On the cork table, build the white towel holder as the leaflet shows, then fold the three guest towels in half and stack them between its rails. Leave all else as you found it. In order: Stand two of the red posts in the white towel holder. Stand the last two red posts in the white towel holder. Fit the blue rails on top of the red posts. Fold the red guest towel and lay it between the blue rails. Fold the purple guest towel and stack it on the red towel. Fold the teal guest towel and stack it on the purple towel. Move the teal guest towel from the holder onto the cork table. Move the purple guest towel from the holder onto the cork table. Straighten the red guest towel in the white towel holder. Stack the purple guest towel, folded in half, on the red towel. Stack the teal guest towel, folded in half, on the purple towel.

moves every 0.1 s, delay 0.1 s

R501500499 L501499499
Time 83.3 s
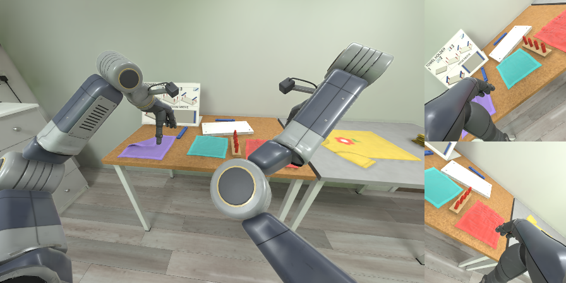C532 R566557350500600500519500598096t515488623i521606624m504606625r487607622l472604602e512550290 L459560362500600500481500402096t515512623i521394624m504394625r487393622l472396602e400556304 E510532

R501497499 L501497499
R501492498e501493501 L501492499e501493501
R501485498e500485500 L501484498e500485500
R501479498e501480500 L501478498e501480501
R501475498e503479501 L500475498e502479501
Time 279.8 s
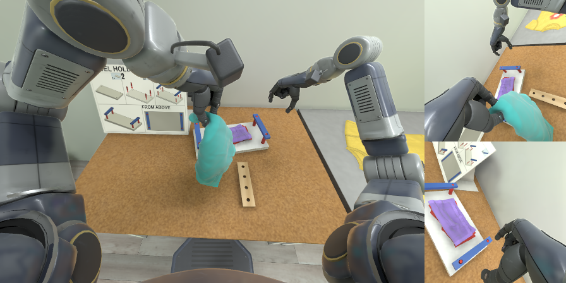C552 R564584362500600500441500581042t515507624i515586625m507543574r491540566l479539559e608578286 L497554310500600500441500419000t517464625i519447626m507455563r490457556l478458551e414538308 E500552

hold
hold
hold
L489501500
L477502503e475507488
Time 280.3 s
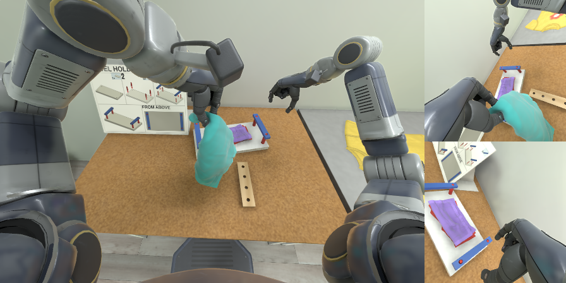C552 R564584362500600500441500581042t515507624i515586625m507543574r491540566l479539559e608578286 L496555310500600500441500419000t517464625i519447626m507455563r490457556l478458551e414538308 E500552

L465503505e463509479
L456505506e458517474
L452506506e457522469
L451506507e460520464
L451505507e461516457
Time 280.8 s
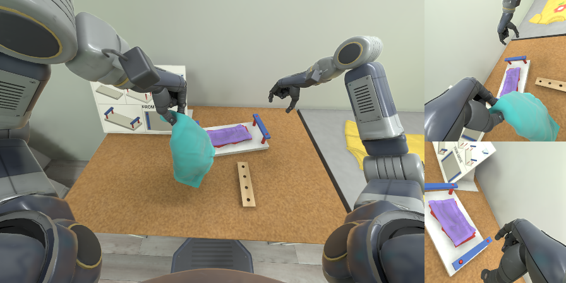C552 R564584362500600500441500581042t515507624i515586625m507543574r491540566l479539559e608578286 L475557314500600500441501419000t517464625i519447626m507455563r490457556l478458551e395545297 E500552

L452505507e469519460
L452506508e478525467
L453507509e483527471
L454508511e484518466
L455510514e488514469
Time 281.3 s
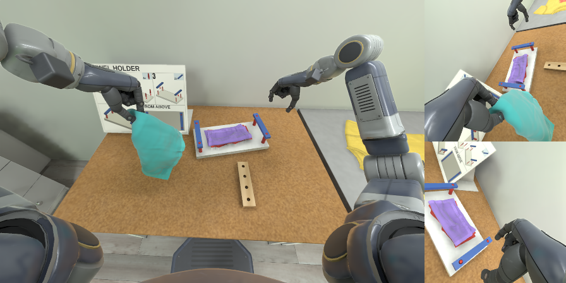C552 R564584362500600500441500581042t515507624i515586625m507543574r491540566l479539559e608578286 L449560319501600500441501419000t517464625i519447626m507455563r490457556l478458551e379557276 E500552

L457511515e493518478
L460512517e498519488
L463513519e499516491
L464514521
L466515522
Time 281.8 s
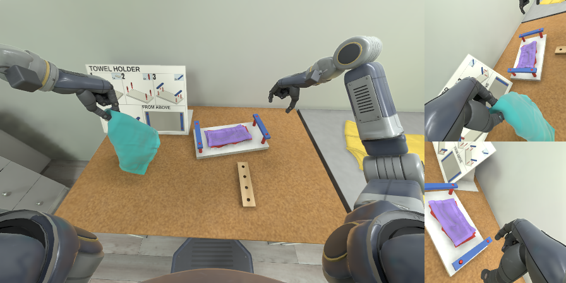C552 R564584362500600500441500581042t515507624i515586625m507543574r491540566l479539559e609578286 L427568329501600500441500419000t517464625i519447626m507455563r490457556l478458551e375568265 E500552

L467516523
L468516524
L468516524e502504504
L468516524e502502505
L469517523e503502508
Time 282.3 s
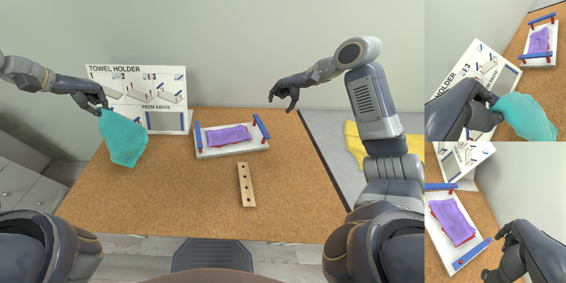C552 R564584362500600500441500581042t515507624i515586625m507543574r491540566l479539559e609578286 L408577343501600500441500419000t517464625i519447626m507455563r490457556l478458551e376573265 E500552

L474519518e503504507
L482520511e502507502
L499517497
L515515484
R501499498 L523513479
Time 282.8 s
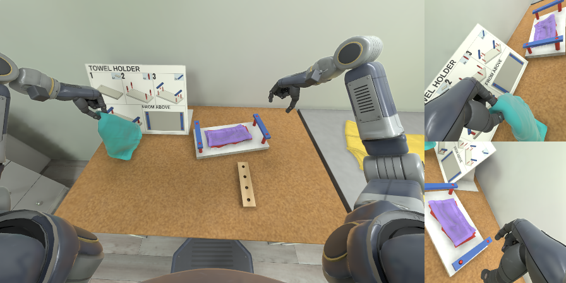C552 R564584362500600500441500581042t515507624i515586625m507543574r491540566l479539559e609578286 L400587348500600500441500419000t517464625i519447626m507455563r490457556l478458551e377576265 E500552

L525511478
L525510477
L526511477
L527511477e503512487
L527510477
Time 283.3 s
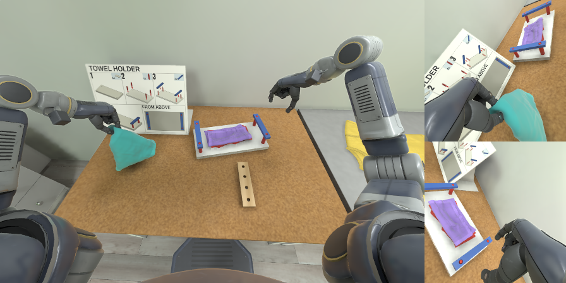C552 R564584362500600500441500581042t515507624i515586625m507543574r491540566l479539559e609578286 L414594336500600501441500419000t517464625i519447626m507455563r490457556l478458551e378586257 E500552

L526510478
L526512478
L525514479
L523515479
L519514482
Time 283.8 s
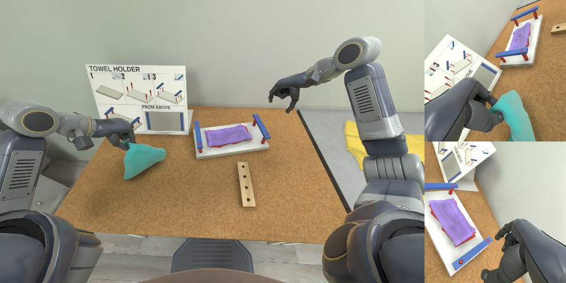C552 R564584362500600500441500581042t515507624i515586625m507543574r491540566l479539559e609578286 L428601325500600501441500419000t517464625i519447626m507455563r490457556l478458551e381595251 E500552

L515512486e505509492
L509506492
hold
hold
L499500500
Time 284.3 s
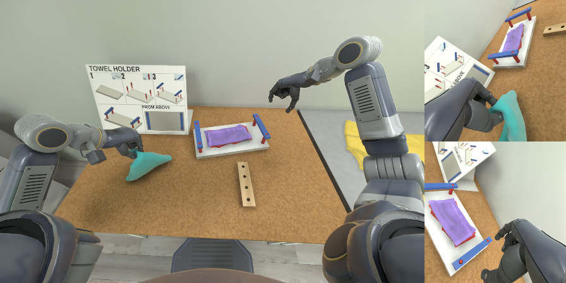C552 R564584362500600500441500581042t515507624i515586625m507543574r491540566l479539559e608578286 L433605320500600500441500419000t517464625i519447626m507455563r490457556l478458551e383599247 E500552

hold
hold
hold
L506504494
L513509489
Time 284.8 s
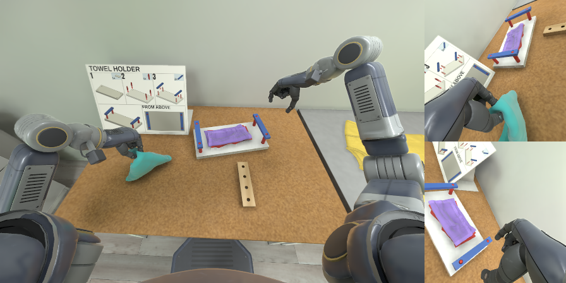C552 R564584362500600500441500581042t515507624i515586625m507543574r491540566l479539559e608578286 L433606320500600500441500419000t517464625i519447626m507455563r490457556l478458551e383599247 E500552

L518512485
L521514483
L522516482
L522516482
L521516482500503500500e511511488
